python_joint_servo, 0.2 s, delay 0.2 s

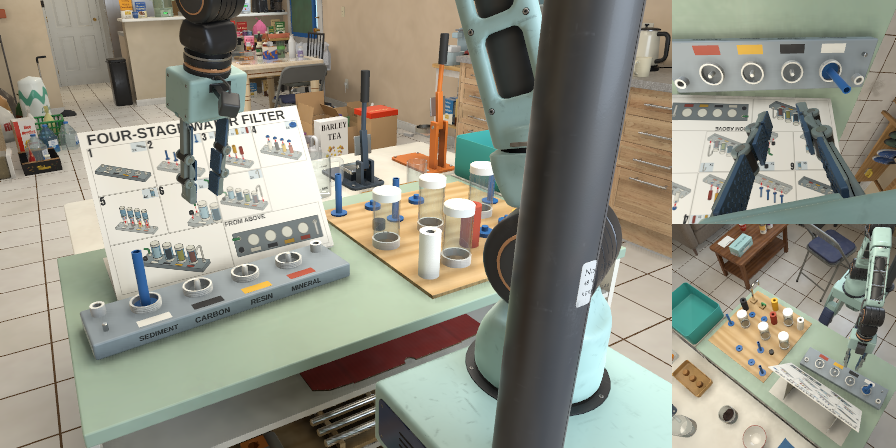R joints -24 13 3 100 -4 52 10, 503 225 212, 25 8 -96, -32 95 0, 36. Torso joints 346. Base. Camera -300 415 483, 81 -43 -39, -47 -88 -2
arm.servo_j([-0.416, 0.225, 0.057, 1.738, -0.067, 0.916, 0.173])
arm.gripper.move(0.036)
torso.move(0.346)
base.move(0.000, 0.000, 0.000)

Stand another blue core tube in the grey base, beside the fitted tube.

arm.servo_j([-0.278, 0.149, -0.012, 1.720, -0.012, 1.009, 0.030])
arm.gripper.move(0.037)
